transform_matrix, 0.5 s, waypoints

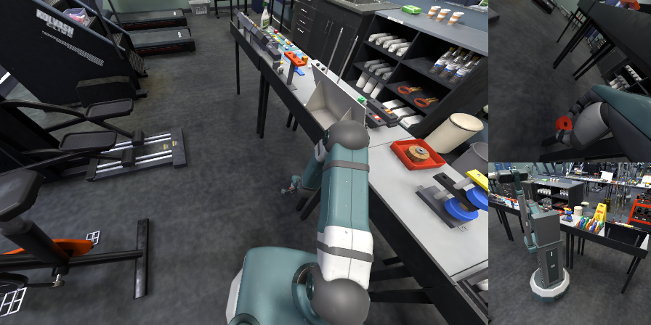R 539 17 592, 0 0 -100, 100 0 0, 13, tips 16 27 124, 16 66 125, 7 45 63. Base. Head 11 53. Camera 13 187 1469, 60 12 -79, 19 -98 0
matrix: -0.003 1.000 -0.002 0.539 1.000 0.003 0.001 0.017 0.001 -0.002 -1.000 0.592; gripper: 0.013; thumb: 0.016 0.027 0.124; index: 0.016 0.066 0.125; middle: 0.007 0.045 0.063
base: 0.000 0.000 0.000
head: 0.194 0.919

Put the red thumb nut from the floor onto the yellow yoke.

matrix: -0.003 1.000 -0.003 0.539 1.000 0.003 0.000 0.017 0.000 -0.003 -1.000 0.712; gripper: 0.000; thumb: 0.015 0.040 0.121; index: 0.017 0.053 0.121
